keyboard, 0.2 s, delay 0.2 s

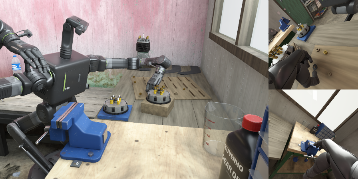R -368 238 821, 30 94 -17, 82 -35 -46, 96, tips 15 -12 123, 21 106 124, 4 106 125, -13 107 122, -28 104 102. L 124 519 1338, 0 100 0, 61 0 79, 18, tips 17 -24 106, 17 -70 108, 6 -44 74, -10 -41 66, -21 -39 59. Base. Camera 541, 1 34 94, 100 -2 0

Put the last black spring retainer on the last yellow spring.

L> w1
